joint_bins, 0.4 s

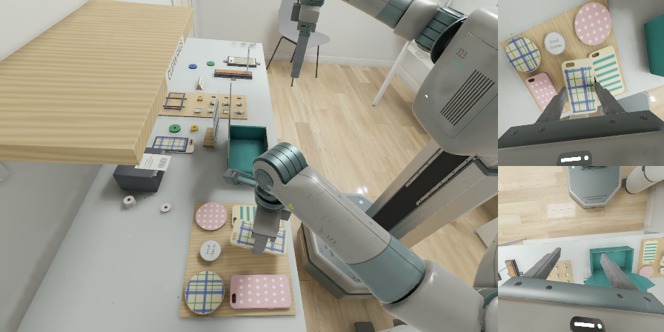R joints 102 40 -81 115 -74 101 -90, 519 -176 1081, -1 0 -100, 23 97 0, 100. L joints 70 44 -70 95 76 -97 35, 636 289 864, 0 0 -100, -22 -98 0, 69. Torso joints 675. Base. Camera 718 538 1410, -8 -65 -75, -100 3 8

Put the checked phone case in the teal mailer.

125 130 122 112 119 125 168 163 134 115 124 129 130 124 87 132 128 128 128 128
